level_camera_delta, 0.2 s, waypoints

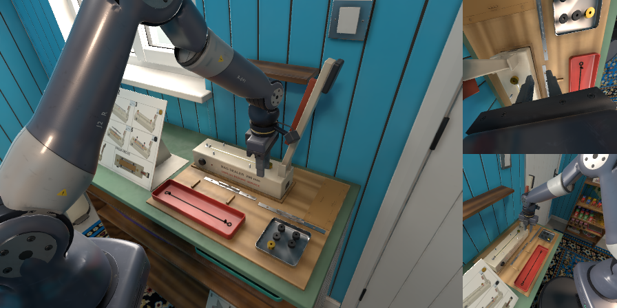R 61 468 568, 0 100 0, -45 0 -89, 28. Base. Camera 600, -3 59 81, 100 6 0

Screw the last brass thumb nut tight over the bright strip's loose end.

R499524450500466500500
